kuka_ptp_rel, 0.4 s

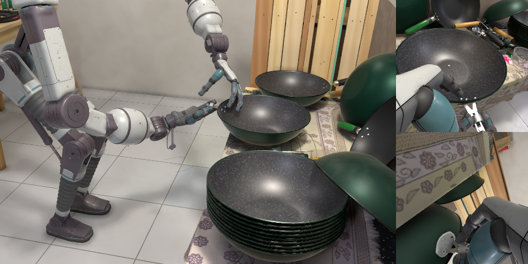R joints 44 15 -70 75 -121 -59 24, 621 91 633, 79 -22 56, 32 94 -8, 17, tips 21 39 153, 29 75 154, 6 77 154. L joints 99 55 -106 103 75 -20 54, 637 126 660, -31 -56 -77, -95 20 23, 119, tips 20 14 152, 30 -117 155, 5 -151 151. Torso joints 393. Base. Camera 923 -1479 1347, -20 87 -46, 97 23 2

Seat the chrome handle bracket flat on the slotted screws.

R: PTP_REL {A1 -0.20, A2 -0.56, A3 0.08, A4 -0.73, A5 -0.25, A6 -0.75, A7 -0.28}
R: GRIP(2.2)
L: PTP_REL {A1 3.31, A2 -3.84, A3 -2.36, A4 -4.48, A5 12.59, A6 -2.28, A7 -23.98}
L: SET_index({index_x -0.4, index_y -1.4, index_z 0.1})
SET_torso({t1 1.0})
